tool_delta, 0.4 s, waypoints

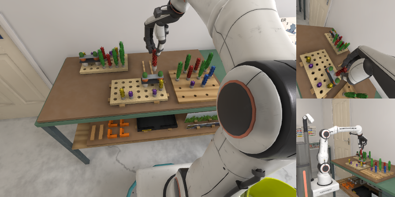R 33 347 594, 1 100 -1, -59 2 81, 17, tips 21 47 176, 33 86 178, 8 85 178, -14 60 80, -31 59 72. Base. Camera 629, 0 76 65, 100 0 0

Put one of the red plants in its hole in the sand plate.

R617578535499500515486t501510497i499495499m500496499r500500500l501500500 B500500500
